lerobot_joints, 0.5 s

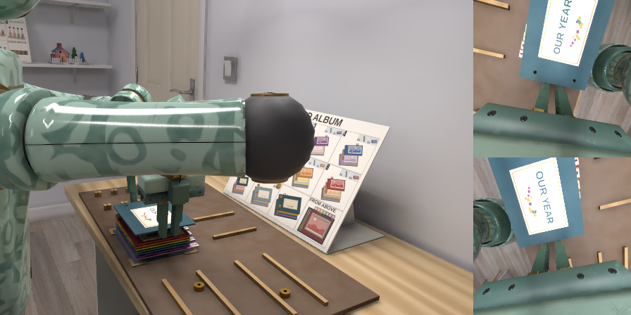R joints 109 40 -99 132 -118 89 -23, 386 -103 77, 2 15 -99, 100 -3 1, 13. L joints 86 36 -75 129 -135 111 -38, 392 79 75, 0 -19 -98, -100 3 -1, 13. Torso joints 220. Camera 111 -741 401, 53 81 -25, 84 -54 5
{"right_j1.pos": 109.1, "right_j2.pos": 40.1, "right_j3.pos": -99.1, "right_j4.pos": 131.7, "right_j5.pos": -117.6, "right_j6.pos": 88.8, "right_j7.pos": -22.7, "right_grip.pos": 12, "left_j1.pos": 86.0, "left_j2.pos": 35.7, "left_j3.pos": -75.3, "left_j4.pos": 128.5, "left_j5.pos": -134.7, "left_j6.pos": 111.0, "left_j7.pos": -37.7, "left_grip.pos": 12, "t1.pos": 220.3}

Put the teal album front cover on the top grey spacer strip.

{"right_j1.pos": 107.5, "right_j2.pos": 38.5, "right_j3.pos": -99.9, "right_j4.pos": 131.6, "right_j5.pos": -120.1, "right_j6.pos": 87.7, "right_j7.pos": -20.3, "right_grip.pos": 12, "left_j1.pos": 84.0, "left_j2.pos": 37.0, "left_j3.pos": -75.9, "left_j4.pos": 129.2, "left_j5.pos": -135.7, "left_j6.pos": 108.7, "left_j7.pos": -38.0, "left_grip.pos": 12, "t1.pos": 220.3}
